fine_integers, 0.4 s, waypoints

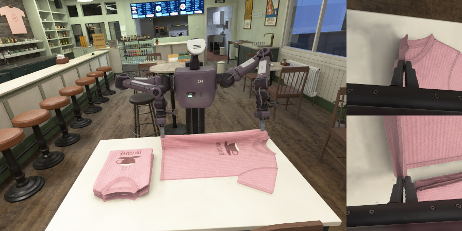R 383 -224 113, 24 2 -97, 97 6 24, 4. L 340 408 113, 24 2 -97, 97 6 24, 4. Base. Camera 1468 -55 752, -91 -8 -42, -5 100 -7
38332,-22365,11307,20294,21622,2638,414,34037,40802,11299,20306,21658,2613,371,0,0,0

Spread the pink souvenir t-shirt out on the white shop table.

40176,-22254,12392,20182,21501,2818,173,35910,40988,12358,20194,21551,2767,253,-8,0,1
